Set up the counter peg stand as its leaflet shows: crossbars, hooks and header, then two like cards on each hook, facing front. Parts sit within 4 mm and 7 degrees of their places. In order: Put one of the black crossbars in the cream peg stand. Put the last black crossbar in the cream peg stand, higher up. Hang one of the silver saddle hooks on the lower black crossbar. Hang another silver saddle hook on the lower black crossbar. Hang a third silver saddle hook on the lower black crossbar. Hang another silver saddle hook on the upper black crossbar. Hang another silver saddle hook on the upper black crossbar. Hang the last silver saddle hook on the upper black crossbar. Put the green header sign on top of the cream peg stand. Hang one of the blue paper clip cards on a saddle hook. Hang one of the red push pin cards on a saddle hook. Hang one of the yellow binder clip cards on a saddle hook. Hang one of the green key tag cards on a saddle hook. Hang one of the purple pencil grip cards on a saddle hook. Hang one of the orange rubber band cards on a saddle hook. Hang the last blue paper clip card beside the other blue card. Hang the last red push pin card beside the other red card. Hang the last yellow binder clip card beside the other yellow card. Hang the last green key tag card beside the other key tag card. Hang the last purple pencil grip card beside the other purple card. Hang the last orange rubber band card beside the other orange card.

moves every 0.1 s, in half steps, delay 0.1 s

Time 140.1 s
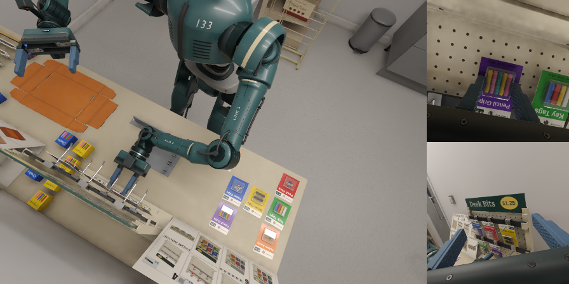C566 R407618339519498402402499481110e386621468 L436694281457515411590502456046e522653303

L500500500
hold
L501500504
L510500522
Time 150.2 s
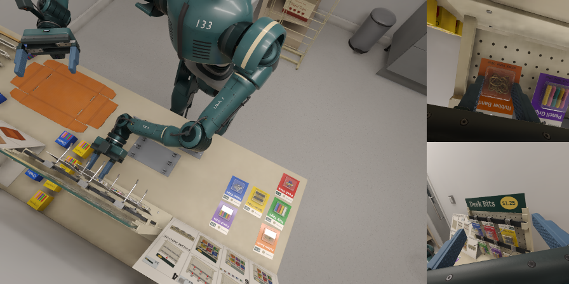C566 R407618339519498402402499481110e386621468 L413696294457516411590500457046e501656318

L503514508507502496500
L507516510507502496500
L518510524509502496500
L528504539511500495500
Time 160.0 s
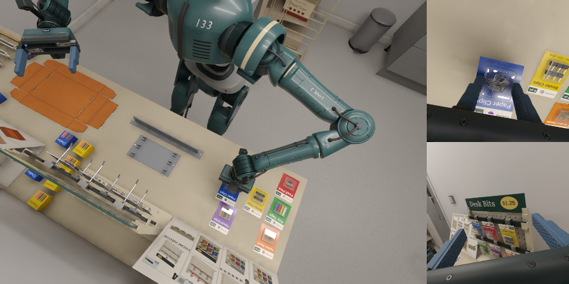C566 R407618339519498402402499481110e386621468 L533705290495599488590499456049e603622314

L446466476468502517500
L447464478468502514500
L448462479468500514500
L448462479468500517500
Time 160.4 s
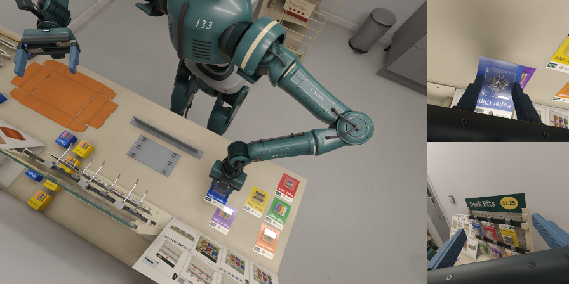C566 R407618339519498402402499481110e386621468 L523698285485594468590499456049e602623312

L450462483468502517500
L451458484468502517500
L450456486468500517500
L451456487467500515500e473510477
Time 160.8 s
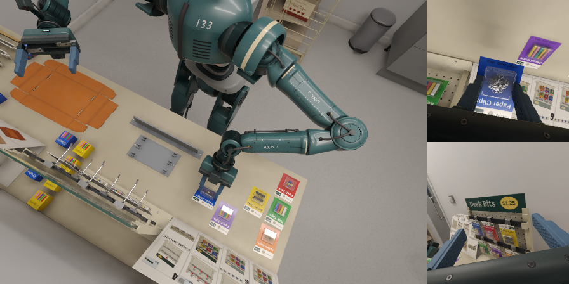C566 R407618339519498402402499481110e386621468 L510688281472578444590500456049e597626309

L452454486467500515500
L452452489467502515500
L454452492468502514500
L454450492468500517500
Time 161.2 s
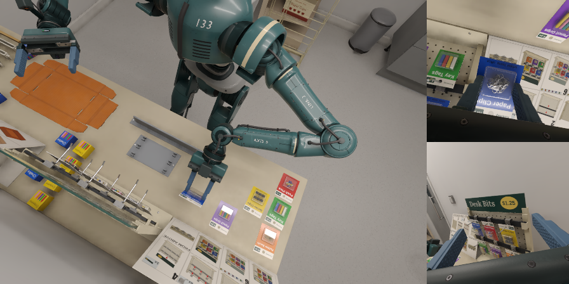C566 R407618339519498402402499481110e386621468 L501679279465561429590499455049e592628305

L454450492468500517500
L454450492467500515500
L455450494467500515500
L458452494468502514500
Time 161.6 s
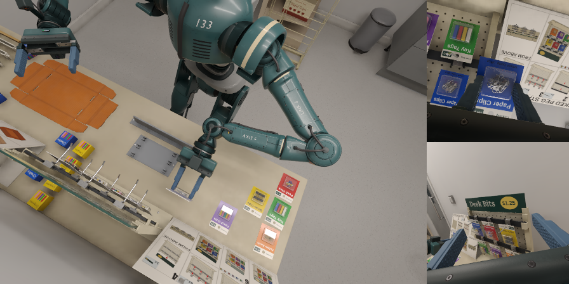C566 R407618339519498402402499481110e386621468 L491668277459538417590500455049e584634301

L463460496474502512500
L473470496481500511500
L487482499489500505500
L496494501
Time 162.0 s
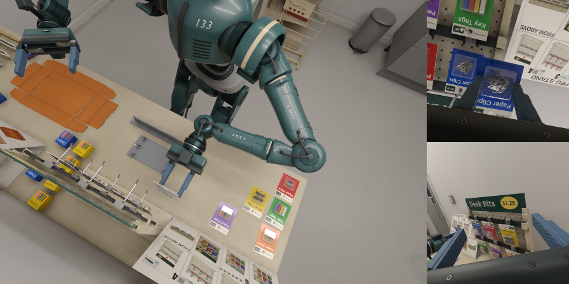C566 R407618339519498402402499481110e386621468 L483659276456517412589500455049e577638299

hold
hold
L472500512e465508487
L443500523499500503500e429520480
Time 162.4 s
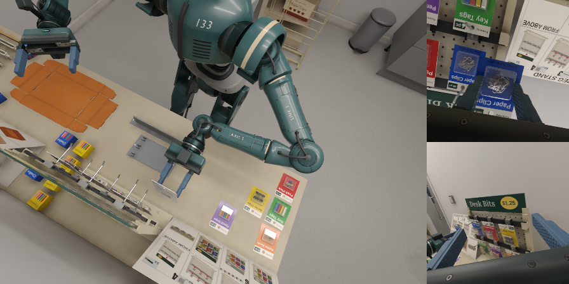C566 R407618339519498402402499481110e386621468 L482659276456515412589499455049e576639298

L431500527
L436500526
L454500514
L471500500
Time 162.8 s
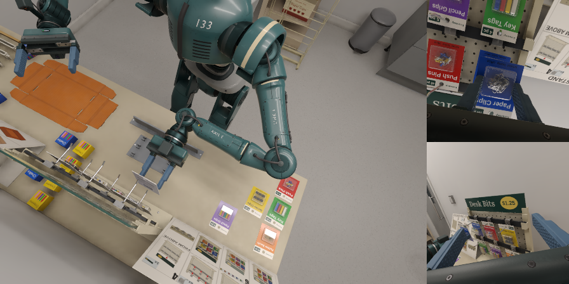C566 R407618339519498402402499481110e386621468 L468659282456515412589500455049e560644295

L485500488
L490504485
L491508479
L490508478
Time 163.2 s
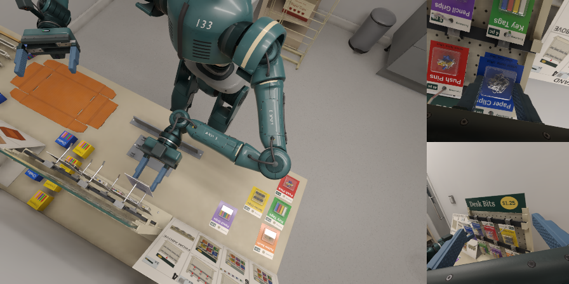C566 R407618339519498402402499481110e386621468 L464660278456514412589500455049e556645295

L491506479
L492502484e495490496
L496500491e493490497
Le498500501
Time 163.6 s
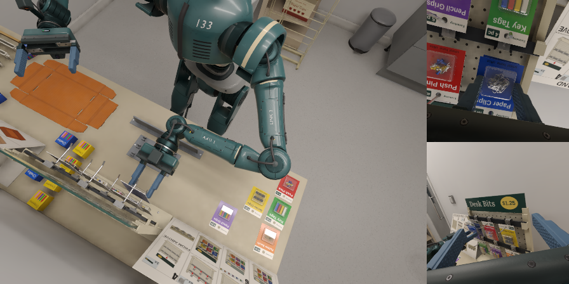C566 R407618339519498402402499481110e386621468 L462660275456514412589500455049e555644294

L500500500
hold
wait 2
L500500500500500500511
hold
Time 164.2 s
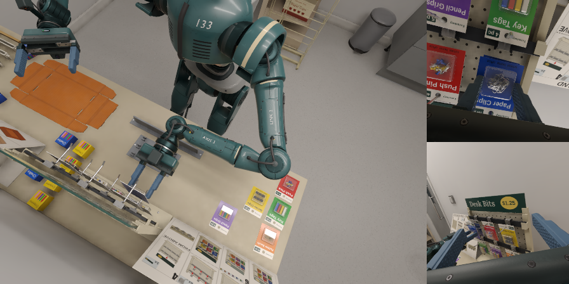C566 R407618339519498402402499481110e386621468 L462660275455514412589500455049e556644295

hold
hold
L506500513
L518500534
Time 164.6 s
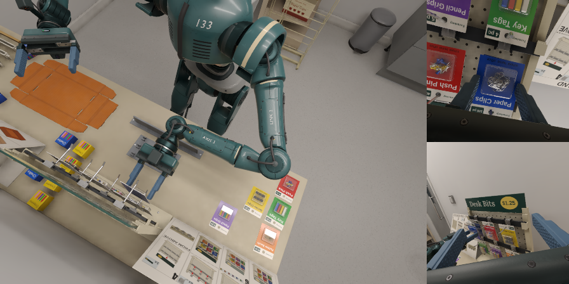C566 R407618339519498402402499481110e386621468 L462660275455514412589500455060e556644295

L537508548503500498500
L562520550513500494500e538496506
L580532533521500488500
L586542503529500486500
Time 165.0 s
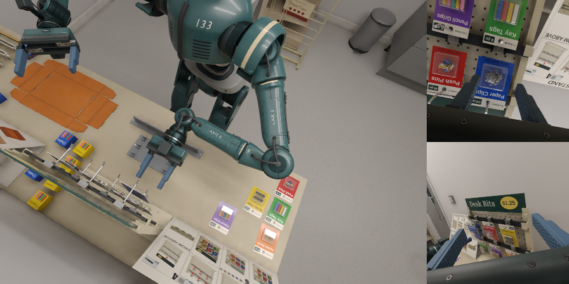C566 R407618339519498402402499481110e386621468 L470662284456519413589500455060e560645296

L587548483532500483500
L588550480534500482500
L588550480534500482500
L589548482534500482500
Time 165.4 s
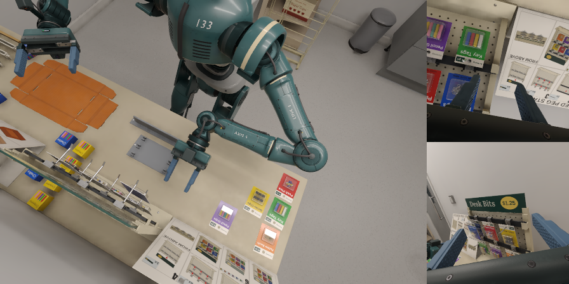C566 R407618339519498402402499481110e386621468 L492674282460547421589499454060e587634302

L590546483534500482500
L589546486532502483500
L593544488532502483500
L595544494534500482500
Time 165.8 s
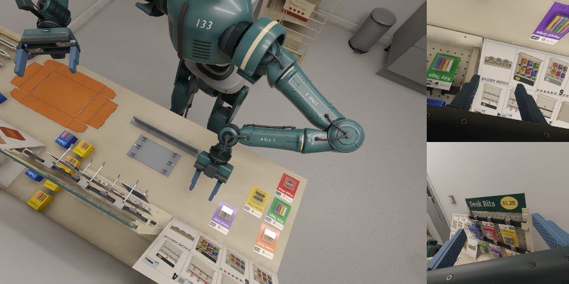C566 R407618339519498402402499481110e386621468 L509683279466567434588499453060e600625311

L598542502534500482500
L601540507534500482500
L603538513534500482503e535466549
L607538520534500482500e529472548
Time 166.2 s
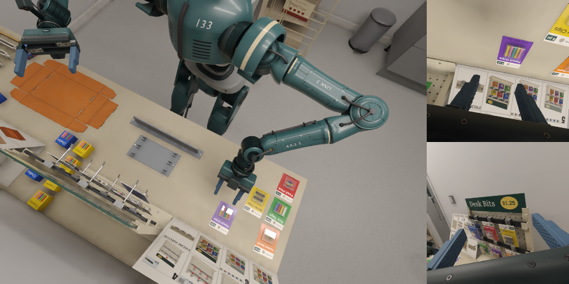C566 R407618339519498402402499481110e386621468 L533693279478587456588499453060e612614325

L606534526532500483500
L606532533532502483500
L605530535531502484500
L605528535531500484500
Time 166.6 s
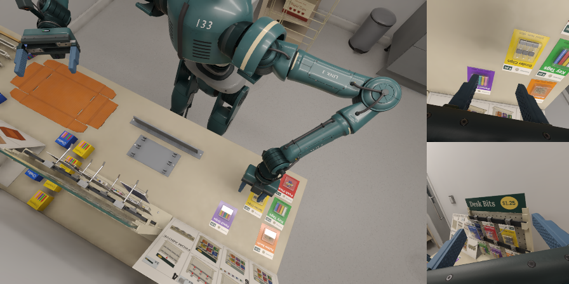C566 R407618339519498402402499481110e386621468 L553699284487596476588500452063e615609332

L605526538531500484503
L605526538529502483500
L605524538529502483500e504494509
L607524537532500483500
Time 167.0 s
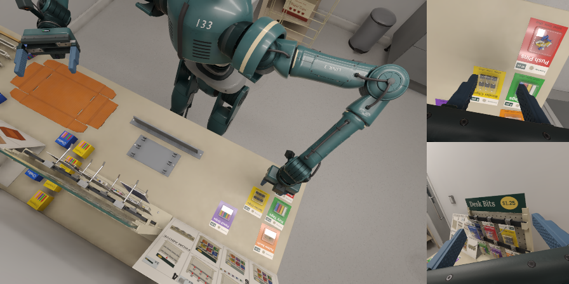C566 R407618339519498402402499481110e386621468 L576705292499600498587500451066e616603336

L593522532527500487500
L575518527521502488500
L548510518513500491500
L520504508507500496500
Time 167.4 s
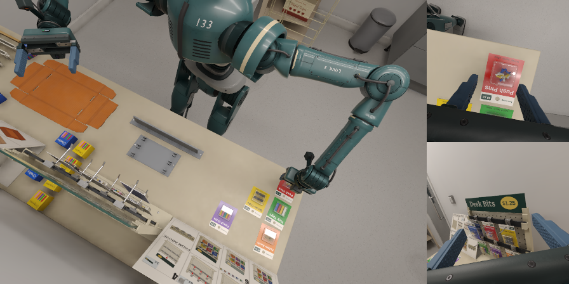C566 R407618339519498402402499481110e386621468 L597710298509598518587501451066e616603336

hold
L499500498
hold
L498512497499500498500
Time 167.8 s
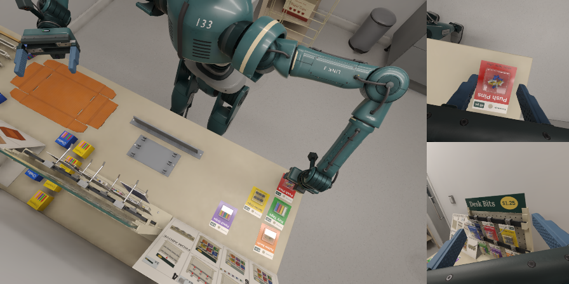C566 R407618339519498402402499481110e386621468 L599711299511597521587501451066e616603335

L493534493498498497500
L493544493498498497496
L497540495
L499524498
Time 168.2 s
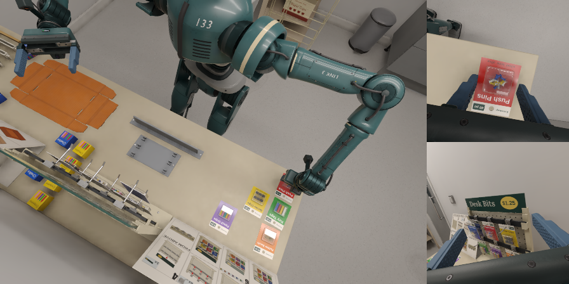C566 R407618339519499402402499481110e386621468 L598718298512597520588499452062e614608330

L500510500500500500496
hold
hold
L500500500500500500496
